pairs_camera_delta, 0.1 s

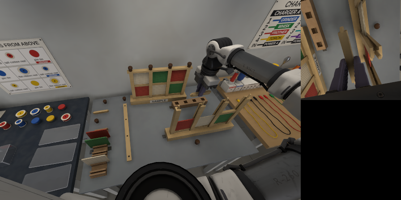R 243 -37 602, -1 66 75, 22 73 -65, 13. Base. Head 14 48. Camera 1453, 0 -67 -74

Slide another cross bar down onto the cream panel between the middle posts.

position x=+39 y=-2 z=-39 rotation rx=+0.1 ry=+0.4 rz=+0.6 grip=-13 | base forward=+0 left=+0 turn_left=+0.0
